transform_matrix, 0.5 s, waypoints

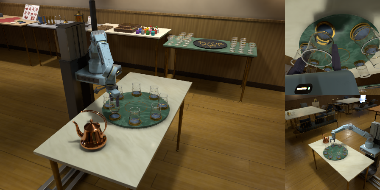R 486 -497 129, 0 0 -100, -87 50 0, 62. Base. Camera 1140 -1565 827, -34 81 -47, 92 39 0
matrix: -0.502 -0.865 0.001 0.486 -0.865 0.502 0.001 -0.497 -0.002 0.000 -1.000 0.129; gripper: 0.062
base: 0.000 0.000 0.000

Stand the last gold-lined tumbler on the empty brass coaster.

matrix: -0.499 -0.867 0.005 0.482 -0.867 0.499 -0.002 -0.497 -0.001 -0.006 -1.000 0.099; gripper: 0.052
